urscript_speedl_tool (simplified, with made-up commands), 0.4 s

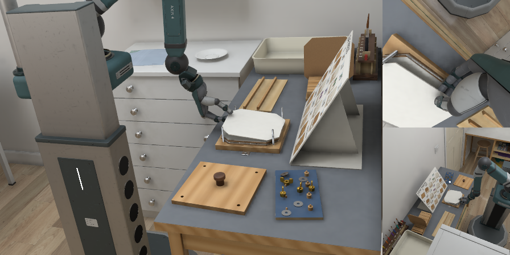R 43 649 1394, 89 36 -27, -29 92 25, 7, tips 16 37 123, 21 58 125, 6 59 124. Base. Camera 711, -5 44 90, 99 12 0

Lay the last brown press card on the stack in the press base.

speedl(in_tool([0.000, 0.008, -0.050, -0.21, 0.00, -0.04]), a=5)
rq_move(237)
set_thumb([0.000, -0.002, 0.002])
set_index([0.000, 0.000, 0.000])
set_middle([0.000, 0.000, 0.000])
set_base([0.000, 0.000, 0.000])
